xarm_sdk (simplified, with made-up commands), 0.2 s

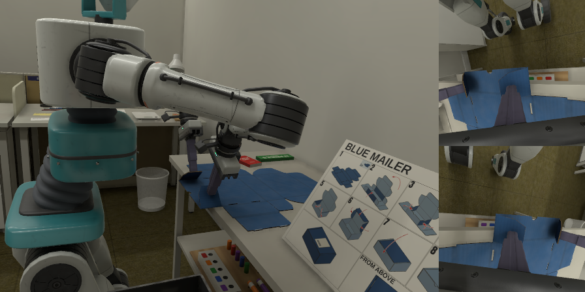R 375 -8 46, 0 44 -90, 1 90 44, 0. L 379 170 47, -1 -45 -90, 1 90 -45, 0. Base. Camera -11 -870 447, 41 87 -27, 91 -40 8
right.set_servo_cartesian([375.3, -7.9, 46.4, 153.7, -0.1, 179.3])
right.set_gripper_position(0)
left.set_servo_cartesian([378.7, 170.3, 47.5, -153.5, 0.0, 179.3])
left.set_gripper_position(0)
base.move(0.0, 0.0, 0.0)

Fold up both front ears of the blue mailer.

right.set_servo_cartesian([374.8, -40.4, 67.9, 159.8, -0.3, 179.2])
right.set_gripper_position(1)
left.set_servo_cartesian([379.2, 202.9, 68.0, -159.7, 0.2, 179.2])
base.move(-0.1, 0.0, 0.0)
